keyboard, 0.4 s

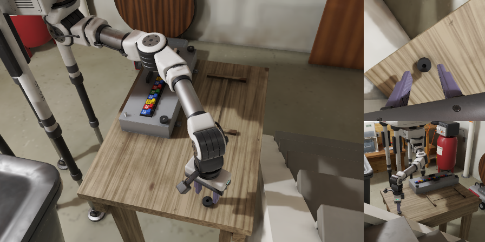R 42 798 443, 1 100 -1, -83 1 56, 45. Base. Camera 856, -3 74 67, 100 4 0

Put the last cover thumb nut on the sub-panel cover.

> f34
